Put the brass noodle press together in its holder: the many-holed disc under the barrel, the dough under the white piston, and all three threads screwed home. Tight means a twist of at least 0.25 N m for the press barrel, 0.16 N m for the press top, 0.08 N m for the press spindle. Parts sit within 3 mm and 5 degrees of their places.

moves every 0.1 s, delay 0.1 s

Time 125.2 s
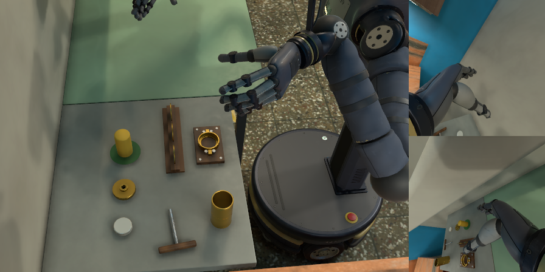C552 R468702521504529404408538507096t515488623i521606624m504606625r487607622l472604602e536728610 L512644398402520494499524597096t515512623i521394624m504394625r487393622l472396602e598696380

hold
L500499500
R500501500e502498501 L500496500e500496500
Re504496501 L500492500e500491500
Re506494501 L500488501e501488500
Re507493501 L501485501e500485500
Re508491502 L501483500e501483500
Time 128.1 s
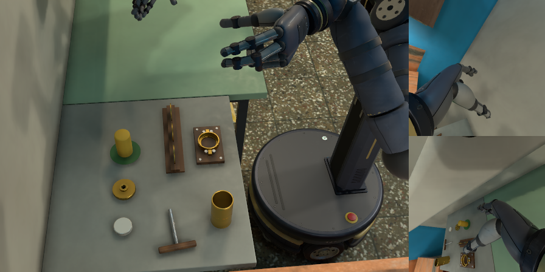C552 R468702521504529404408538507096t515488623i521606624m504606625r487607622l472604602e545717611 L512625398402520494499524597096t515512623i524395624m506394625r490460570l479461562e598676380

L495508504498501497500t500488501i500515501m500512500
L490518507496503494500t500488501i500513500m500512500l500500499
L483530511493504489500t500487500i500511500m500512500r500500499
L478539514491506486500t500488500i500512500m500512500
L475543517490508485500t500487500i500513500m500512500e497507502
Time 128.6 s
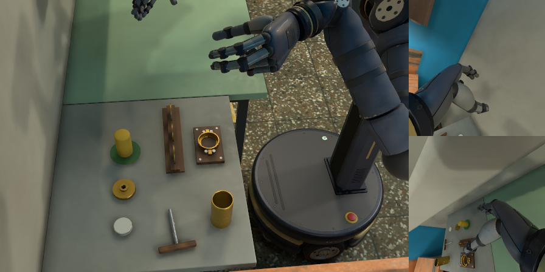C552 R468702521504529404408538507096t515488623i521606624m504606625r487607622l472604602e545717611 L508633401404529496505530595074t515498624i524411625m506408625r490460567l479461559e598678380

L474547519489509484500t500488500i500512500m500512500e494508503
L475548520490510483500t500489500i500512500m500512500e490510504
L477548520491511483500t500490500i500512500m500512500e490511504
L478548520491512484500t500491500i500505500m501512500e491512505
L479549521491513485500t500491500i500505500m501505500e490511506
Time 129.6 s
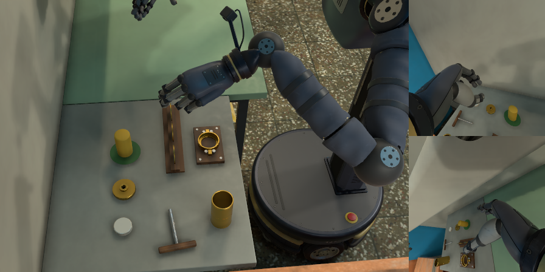C552 R468702521504529404408538507096t515488623i521606624m504606625r487607622l472604602e545717611 L484692426443581514568537563020t515471624i524437625m506436625r490460566l479461559e586692387

L492550527497517486500e490510507
L493549528498517486500i500500501e488509508
L494549528499517487500
L496550528500518488500
L497549528501517488500
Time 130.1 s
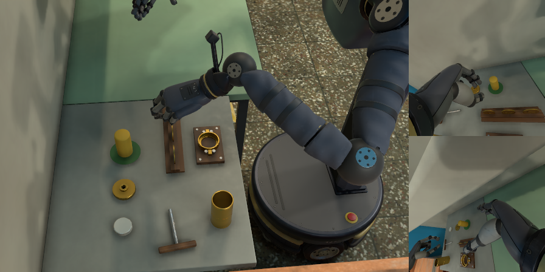C552 R468701521504529404408538507096t515488623i521606624m504606625r487607622l472604602e545717611 L481718440470593523590519538020t515471624i524436626m506436626r490460566l479461559e581697391

L498545526502516489500
L499537522503513492500
L500525515502509495500
L500514509501505497500
hold
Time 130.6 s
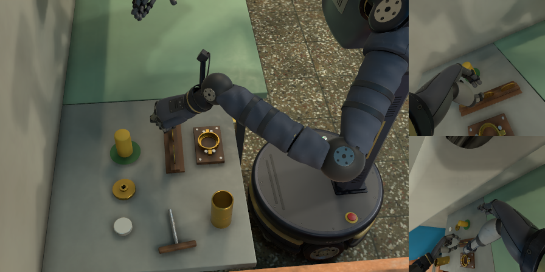C552 R468702521504529404408538507096t515488623i521606624m504606625r487607622l472604602e545717611 L481740453495595531599501512020t515471624i524436626m506436626r490460566l479461559e576704397

hold
L500499499500500500500
hold
hold
hold
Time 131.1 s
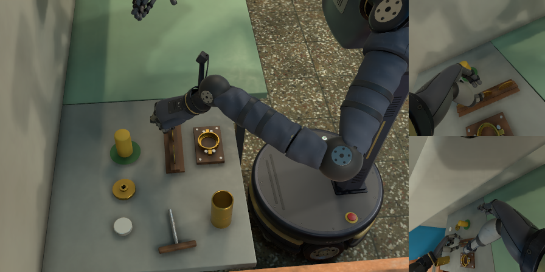C552 R468702521504529404408538507096t515488623i521606624m504606625r487607622l472604602e545717611 L481742454497595531599500510020t515471624i524436626m506436626r490460566l479461559e575704397

L500505500
L501511500
L501518500
L500521500
L500518500
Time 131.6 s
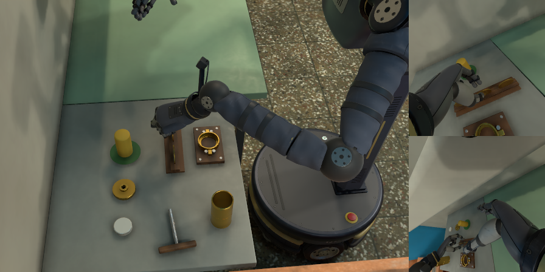C552 R468702521504529404408538507096t515488623i521606624m504606625r487607622l472604602e545717611 L481747454497595531599500510020t515471624i524436626m506436626r490460566l479461559e576706398

L500512500500499500500
L501506500
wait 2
L500500500
Lt500496500i500505500m500505500
Lt500495500i500506500
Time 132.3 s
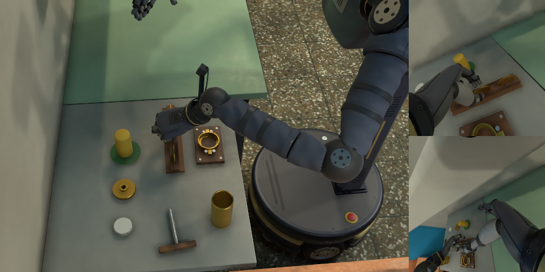C552 R468702521504529404408538507096t515488623i521606624m504606625r487607622l472604602e545717611 L481752454496595531599500511020t515471624i524436626m506436626r490460566l479461559e577708399

Lt500495500i500507500m500506500
Lt500495500i500507500m500506500
Lt500496500i500507500m500506500
Lt500496500i500506499m500506499
Lt500495500m500505499
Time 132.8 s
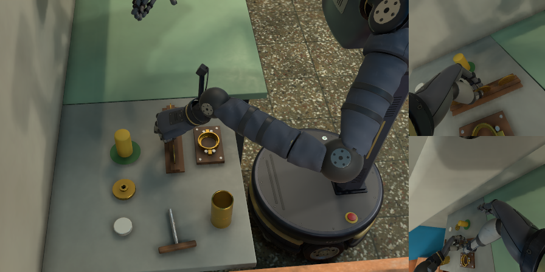C552 R468702521504529404408538507096t515488623i521606624m504606625r487607622l472604602e545717611 L481752454496595531599500511004t515464624i524446626m506445626r490460566l479461559e577708399

L500498500t500499499m500501499
L500496500t500495498i499503499m500502499r500499499l500500499
L500492500t501493497i499505498m500503498r500500497l500500497e498494497
L501488500i499504499
L506483499498500504500r500500497
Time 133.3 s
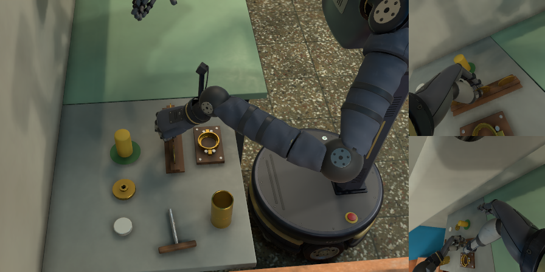C552 R468702521504529404408538507096t515488623i521606624m504606625r487607622l472604602e545717611 L481750454496595531599500511000t515462624i524449625m507448625r490460565l479461558e576707399

L513480498497500510500r500500497l501499498
L523486497495500519500r500500497l501499498
L532494497492501525500
L534498498492501527500r500499497l500500498
L531501498492501525500
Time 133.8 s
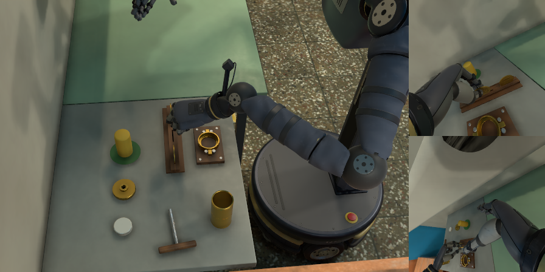C552 R468702521505529404408538507096t515488623i521606624m504606625r487607622l472604602e545717611 L491742452467592522594532509000t515462624i524449626m507448625r490460561l479460555e596707392

L529504499492501523500
L527505499493500523500r500499499l500499499
L525506498494500520500
L521506498494500517500
L517507498494499515500r499499499
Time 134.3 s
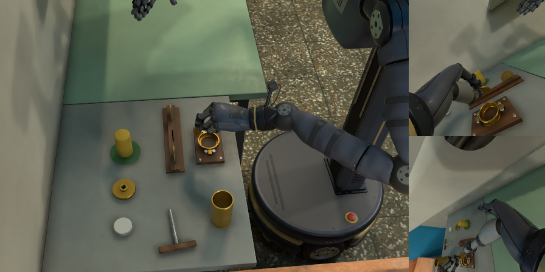C552 R468702521505529404408538507096t515488623i521606624m504606625r487607622l472604602e545717611 L505743451432573511573568501000t515462624i524449626m507448625r490459558l478459553e623718400

L516508498495499514500
L513509499496499511500
L509509499497499506500
L504506499
Le503503506
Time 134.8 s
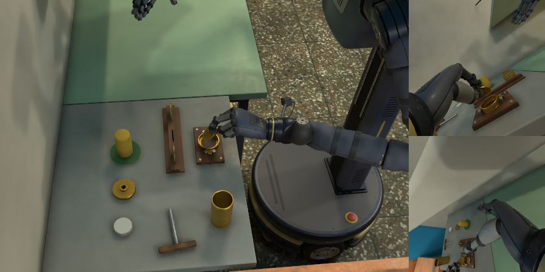C552 R468701521504529404408538507096t515488623i521606624m504606625r487607622l472604602e545717611 L511746450420559506559581497000t515462624i524449626m507448625r490458558l478459553e638728416

hold
hold
hold
L499502500501500501500
L497506500501499502500
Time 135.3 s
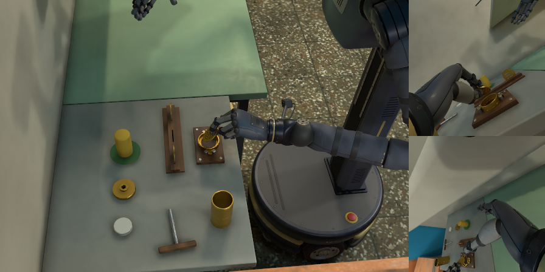C552 R468702521504529404408538507096t515488623i521606624m504606625r487607622l472604602e545717611 L511747450419559505559581497000t515462624i524449626m507448625r490458558l478459553e639729418

L497509500502498503500
L497509501
L498509501501500501500
L500509500
L501507500
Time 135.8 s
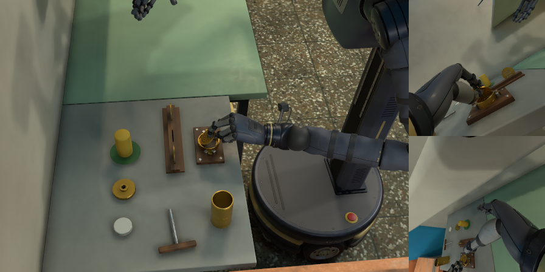C552 R468702521504529404408538507096t515488623i521606624m504606625r487607622l472604602e545717611 L510751450417556506556583500000t515462624i524449626m507448625r490458558l478459553e636730419

L501505499
L500503499
L500502500
hold
hold
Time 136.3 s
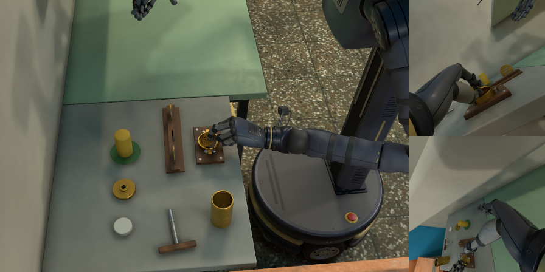C552 R468702521504529404408538507096t515488623i521606624m504606625r487607622l472604602e545717611 L510754450417556506556583500000t515462624i524449626m507448625r490458558l478459553e636729417

hold
Lt501497499i499502499m500501499
L499498500t501500500i500501500m500501500
L498497500t500502500i500498500m500498500
L499497500t500503500i500497500m500497500
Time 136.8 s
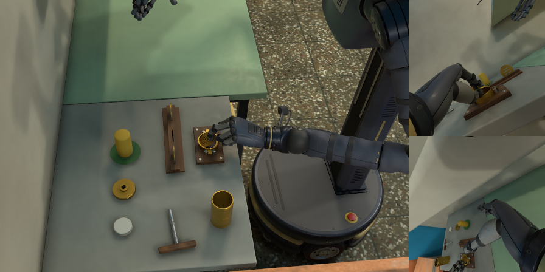C552 R468702521504529404408538507096t515488623i521606624m504606625r487607622l472604602e545717611 L510753450417556506556583500001t516464624i524449626m507448625r490458558l478459553e636730418

L503496499t500503500i500494500m500495500
L507494499t500504500i500490500m500493500r500500502l500500502e509498503
L512491499t500504500i500493500r500500503e513495502
L516488500m500497501r500501504l501503503
L516483499r500500504l501502503
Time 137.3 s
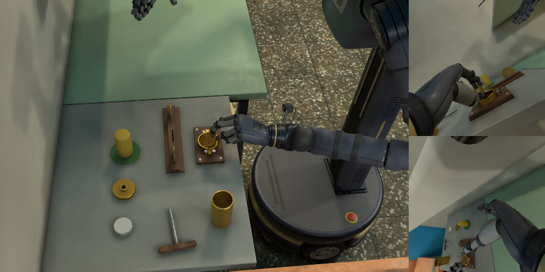C552 R468702521504529404408538507096t515488623i521606624m504606625r487607622l472604602e545717611 L515749450417556506556583500015t515469624i524439626m507440625r490458560l478460555e641727418

L513480499t500498500r500500502l500501504
L508483500m499500500r500500502
L504487500r500500502l500500502
L502493500
Lr500500502l501500501
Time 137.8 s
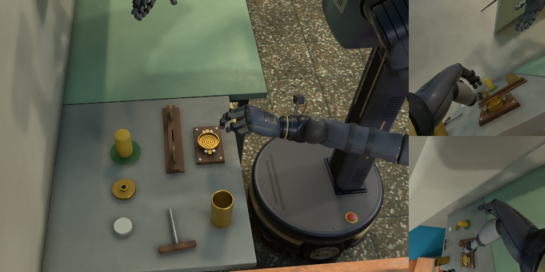C552 R468702521504529404408538507096t515488623i521606624m504606625r487607622l472604602e545717611 L519741449417556506556583500013t515467624i524439626m506440625r490458564l478461559e647725419

Lr500501501
hold
Lr500501501
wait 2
L498497494501498498500t500508500i500492500m500491500
L496493489504497496500t500517500i500483500m500483500
L495490483506495492500t500523500i500480500m500480500
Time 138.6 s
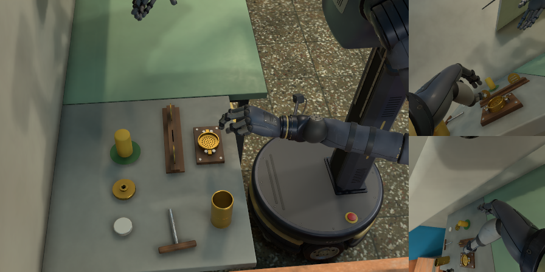C552 R468702521504529404408538507096t515488623i521606624m504606625r487607622l472604602e545717611 L518740448418558505558582502021t515471624i524435626m506435625r490460566l479461560e647725420

L494491476508493489500i500483500m500483500
L493494473509492487500
L491493467510489484500
L490493459511484479500e463454450
L490492454512481476500e460450456
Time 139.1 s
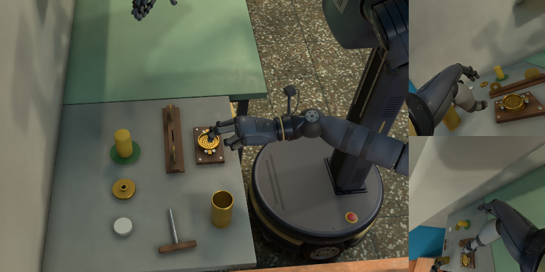C552 R468702521504529404408538507096t515488623i521606624m504606625r487607622l472604602e545717611 L515736432434575504573563526062t515492624i524415626m506415625r490460566l479461560e637712399

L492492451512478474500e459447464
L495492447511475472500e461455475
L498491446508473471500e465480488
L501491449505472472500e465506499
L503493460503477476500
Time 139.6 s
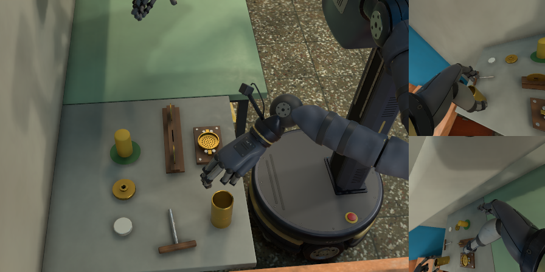C552 R468702521504529404408538507096t515488623i521606624m504606625r487607622l472604602e545717611 L514732400483599499568512573063t515492624i524414626m506415625r490460566l479461560e612690383

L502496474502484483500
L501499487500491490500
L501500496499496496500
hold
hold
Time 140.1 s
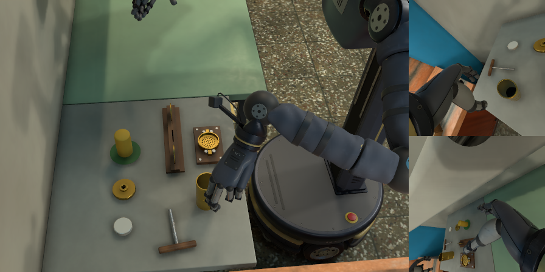C552 R468702521504529404408538507096t515488623i521606624m504606625r487607622l472604602e545717611 L515731393500600499556500583063t515492624i524414626m506415625r490460566l479461560e604695384

hold
L498500501
L495500506500502500500
L491500513500504500500
L484501522501507500500
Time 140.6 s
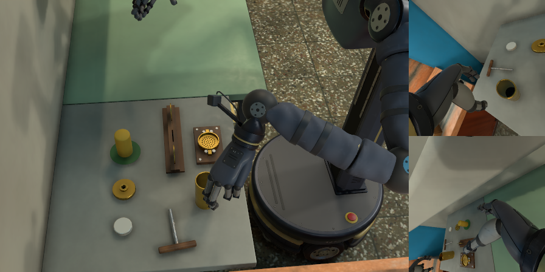C552 R468702521504529404408538507096t515488623i521606624m504606625r487607622l472604602e545717611 L514731395500600499557500582063t515492624i524414626m506415625r490460566l479461560e603696385

L480500527501509501500
L483500523500507501500
L488500516500505500500
L494500508
hold
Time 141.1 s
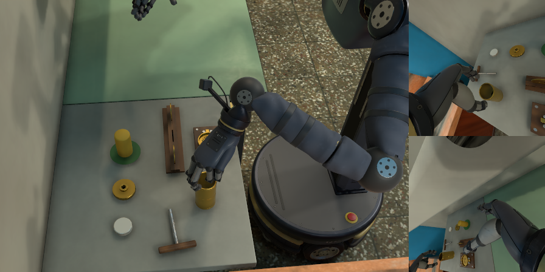C552 R468702521504529404408538507096t515488623i521606624m504606625r487607622l472604602e545717611 L505731406500600500567500574063t515492624i524414626m506415625r490460566l479461560e593703390

L500500500
hold
hold
L500504501
L500509501
L500515501
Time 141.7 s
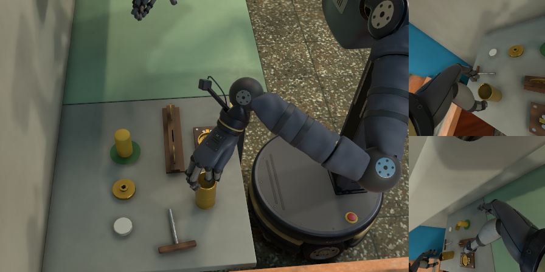C552 R468702521504529404408538507096t515488623i521606624m504606625r487607622l472604602e545717611 L505733406500600500567500574063t515492624i524414626m506415625r490460566l479461560e593703390

L500519501500501500500
L501521500
L500520500
L500515500
L500509500
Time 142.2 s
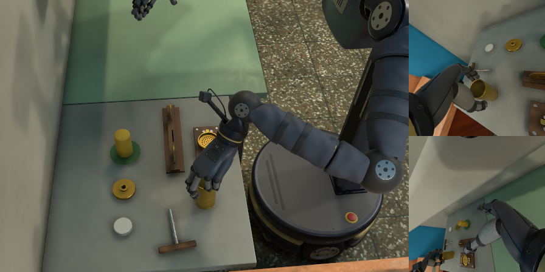C552 R468702521504529404408538507096t515488623i521606624m504606625r487607622l472604602e545717611 L505743406500600500568500574063t515492624i524414626m506415625r490460566l479461560e595707392

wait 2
L500500500
hold
Lt500494500i500503500m500504500
Li500504500m500505500
Lt500494500m500505500
Lt500496500i500504500m500505500
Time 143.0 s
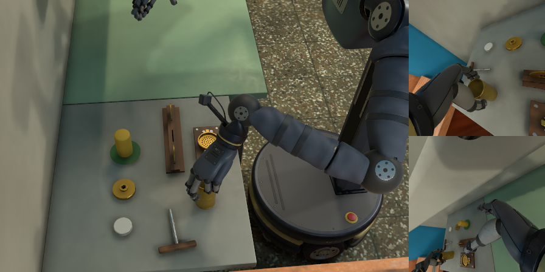C552 R468702521504529404408538507096t515488623i521606624m504606625r487607622l472604602e545717611 L505745406500600500568500574054t515487624i524417626m506418625r490460566l479461560e596707392

Lt500496500i500504500m500505500
Lt500501500i500505500m500505500
Li500506500m500505500
Li500506500m501500500
Lt500496500i500502499m500502499
Lt500487499i499504499m500505498r500500498l500500498
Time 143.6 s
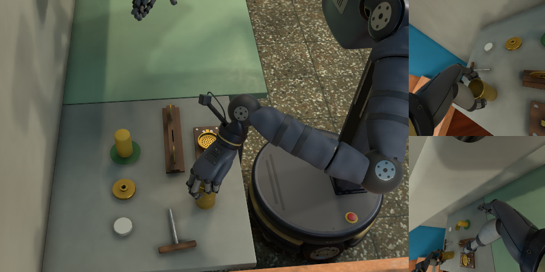C552 R468702521504529404408538507096t515488623i521606624m504606625r487607622l472604602e545717611 L505744406500600500568500574048t515487624i524425626m506424626r490460566l479461560e596707392

Lt501479497i499508498m500510497r500500497
Lt501478496i499511498m500511497l501500497
Lt501478496i499512498m500512497r500500497
L500498500r500500497l501499497
L500496500i498512498
L500493501t502478496r500500497l500500498
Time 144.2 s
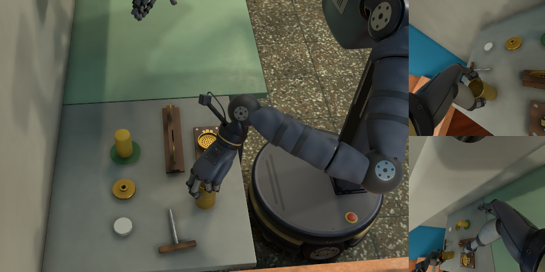C552 R468702521504529404408538507096t515488623i521606624m504606625r487607622l472604602e545717611 L505744406500600500568499574044t515484624i524425625m506425625r490460561l479460555e595707392

L501488503l500500498
L501482510500498501500r500499497l500500498
L501477519500497501500
L500478532500496500500r500499498l500499498e477506510
L501481541500494499500
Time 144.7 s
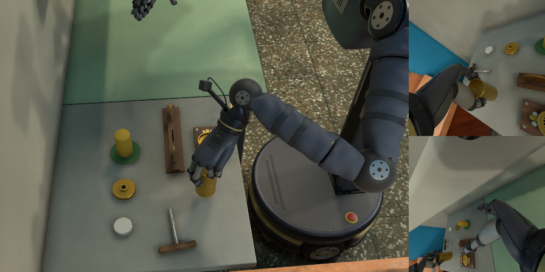C552 R468701521504529404408538507096t515488623i521606624m504606625r487607622l472604602e545717611 L505735415499600501564500577044t515484625i524425625m506425625r490459558l479460552e589708394

L501486544500494499500
L501490543500494500500r500499499l500499499e468506518
L501494541500495500500e466478502
L501497537500495500500e464457491
L502499533500495500500r499499499e464453494
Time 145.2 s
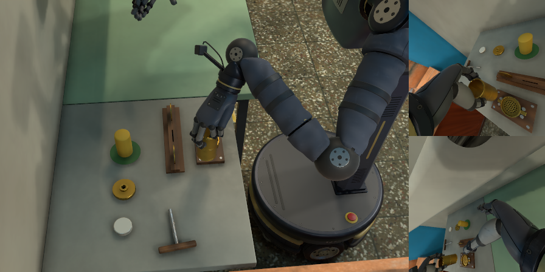C552 R468702521504529404408538507096t515488623i521606624m504606625r487607622l472604602e545717611 L506731438499600500556501583044t516484625i524425625m506425625r490458556l478458551e571703399

L502502530501495499500e468463502
L501506527501496499500e473475508
L501507519500497499500e481485508
L501506510e491493503
L501503503501500500500e497497501
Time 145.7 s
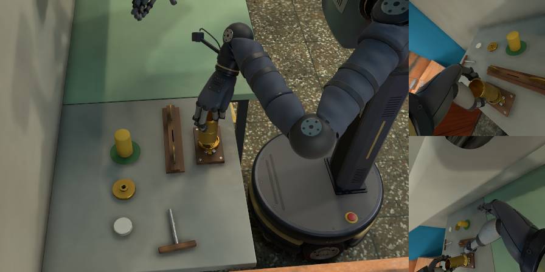C552 R468702521504529404408538507096t515488623i521606624m504606625r487607622l472604602e545717611 L506734450500600499550501587044t516484625i524425625m506425625r490457556l478458551e559691401

L500500501e500499499
Le500499500
hold
hold
L501499500
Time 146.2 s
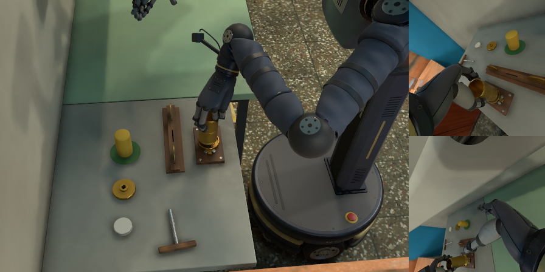C552 R468702521504529404408538507096t515488623i521606624m504606625r487607622l472604602e545717611 L506735450500600500550500586044t516484625i524425625m506425625r490457556l478458551e558690402

hold
hold
L500501500
L501504500500499499500e499496499
L501505500501499499500e498493499
L500503500e499494498
